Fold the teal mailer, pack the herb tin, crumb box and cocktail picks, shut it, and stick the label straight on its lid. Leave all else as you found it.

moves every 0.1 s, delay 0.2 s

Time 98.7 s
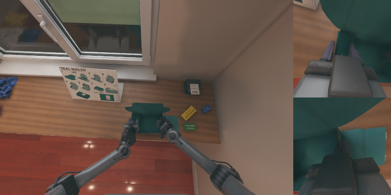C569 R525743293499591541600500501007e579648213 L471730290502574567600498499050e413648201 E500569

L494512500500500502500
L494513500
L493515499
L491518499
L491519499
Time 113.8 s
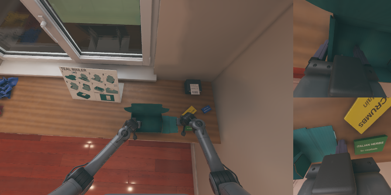C569 R560746285500600500600500499000e576649208 L472745286501597524600499498079e425651207 E500569

R491500498
R495498499
R495496499
R494492499500499501500
R494488499
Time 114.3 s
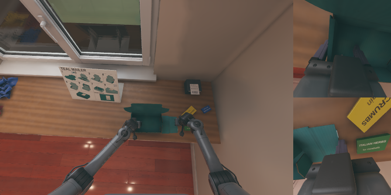C569 R559745285501600500600499499000e576649208 L472745286501597523600499498079e425651207 E500569

R492484499
R491480499
R488478499
R486477499
R485477499
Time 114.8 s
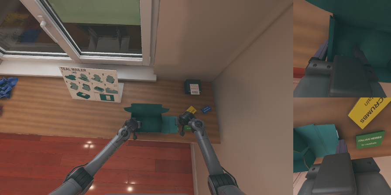C569 R557737285501600500600499499000e573650204 L472745286501597524600499498079e425651207 E500569

R484478499
R482479500
R482480501
R482483500
R482486499
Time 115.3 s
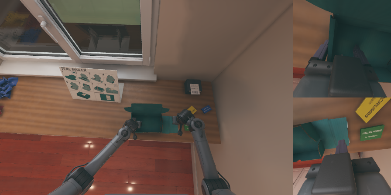C569 R548724284500600500600500500000e565651201 L473745286501597524600499498079e425651207 E500569

R485490500
R492495501501500500500
R514504501505500500500
R535515501509500500500
R541525502514500500500e560489488
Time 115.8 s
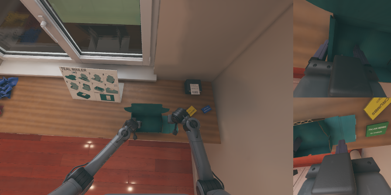C569 R541719285500600502600500500000e565651199 L472745286501597524600499498079e425651207 E500569

R536532504517500500500e566483491
R528536504518500500500
R518537504518500500500
R509531503516500500500
R502522502513500500500
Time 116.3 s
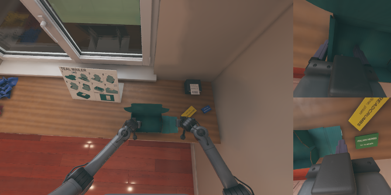C569 R558735287500596529600500500000e592644196 L472745286501597524600499498079e425651207 E500569

R495511501508500499500
R492501500503500500500
R493493501501500502500
R491486501500500505500
R487481501500499507500
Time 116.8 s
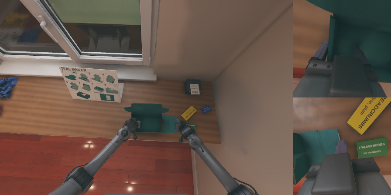C569 R558742288500590544600500499000e592644194 L472745286501597524600499498079e425650207 E500569

R484478500500499510500
R480478500501500513500
R477480500501500516514
R478484500500500519500
R481489500500500521536
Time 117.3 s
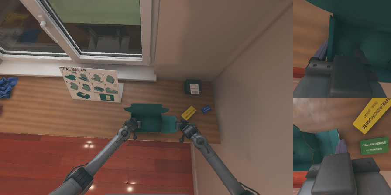C569 R552731288486589544599516499000e593642189 L472745286501597524600499498079e425651207 E500569

R484494500501500521500
R486498500501500521540
R487502500500499520534
R487504500500499519500
R484505500500500516500
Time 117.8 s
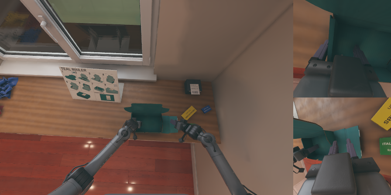C569 R543727288454577544586552500044e592643191 L472745286501597524600499498079e425651207 E500569

R483505500500500512500
R488503500500500507500
hold
hold
hold
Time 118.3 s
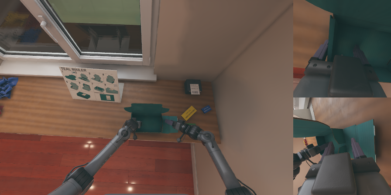C569 R535730288437564544572570500056e589645194 L472745286501597524600499498079e425651207 E500569

hold
hold
R502500499
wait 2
R501500500
hold
R503498500500500498474
R511490498497498492500 L500507499
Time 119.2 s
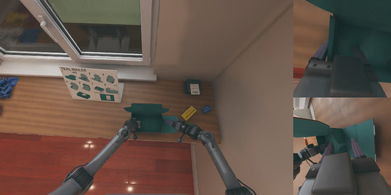C569 R536730288437565544572570500056e589645194 L472745286501597524600499498079e425651207 E500569

R521482497495496485460
R529486498496497478460 L500508499
R532496499498499474460
R534510499499500473465
R537522499499500474500e507497504
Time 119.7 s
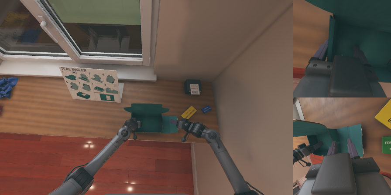C569 R547724287460583538590544500020e596641192 L473745286502597524600499498079e425651207 E500569

R530530499499500476500e502501508
R521533500500500479500e495505511
R508531499500500485500e490506512
R501525499500500490500
R496515500
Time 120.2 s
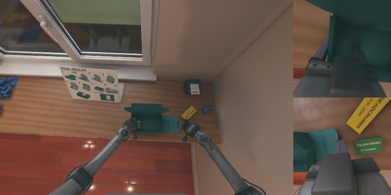C569 R560741287498593537600503500000e595642196 L473745286502597524600498498079e425651207 E500569

R495507500
R495502500
R494499500
R494493500
R492487500500500502500
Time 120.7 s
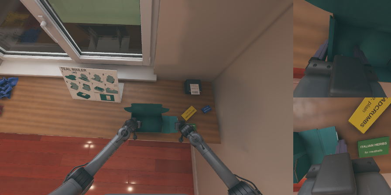C569 R558744287500593538600500499000e592644198 L473745286502597524600498498079e425651207 E500569

R489484500500500504500
R487484500500500505500
R484483500500500507500
R482483501500500509500
R480485501501500513500
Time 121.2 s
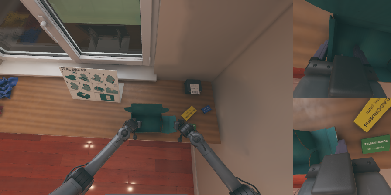C569 R551735287493593537600508499000e592644195 L473745286502597524600498498079e425651207 E500569

R480486501501500517522
R484489501501499521500
R488493500501499524540
R490498500500500524540
R489501500500500523540
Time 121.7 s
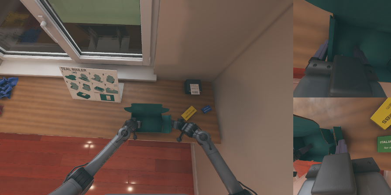C569 R542728287463585538591541500003e591644192 L473745286502597524600498498079e425651207 E500569

R487504500501500520539
R487505500501500516500
R492503500500500510500
hold
R501501500
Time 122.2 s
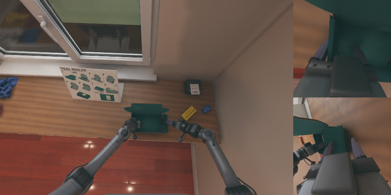C569 R536730287437568538573568500056e588645196 L473745286502597524600498498079e425651207 E500569

hold
hold
R493504501501501502500
R486506502501501504500
R483503503502501503500
